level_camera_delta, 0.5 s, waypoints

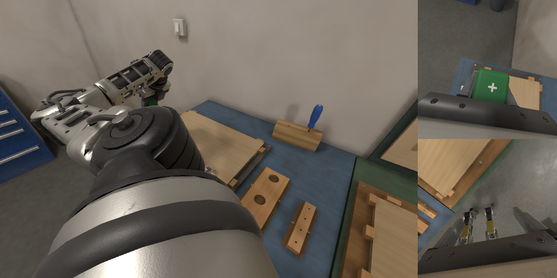R 363 257 -138, 0 100 0, 31 0 -95, 110. L -239 311 615, -44 82 37, 64 0 77, 42. Base. Head 72 39. Camera 1306, 0 63 78, 100 0 0

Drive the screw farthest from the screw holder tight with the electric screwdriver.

R500500501500500500500 L499510500499500499490 E499500
